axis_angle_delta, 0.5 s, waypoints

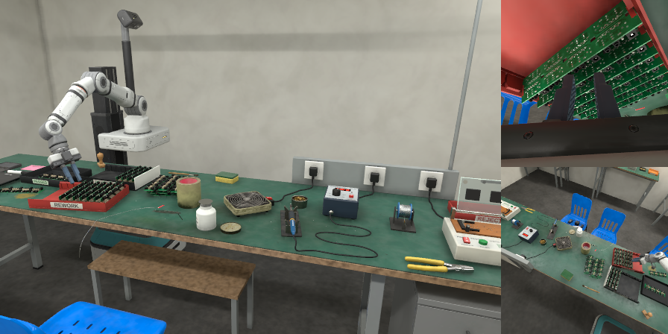R 263 -711 81, 49 -8 -87, 37 92 13, 20. Base. Camera 1393 -1791 569, -31 90 -30, 95 33 0

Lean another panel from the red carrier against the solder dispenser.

position: -0.4 2.1 0.4; rotation: 0.29 0.41 -0.87 32.7
base: 0.0 0.0 0.0
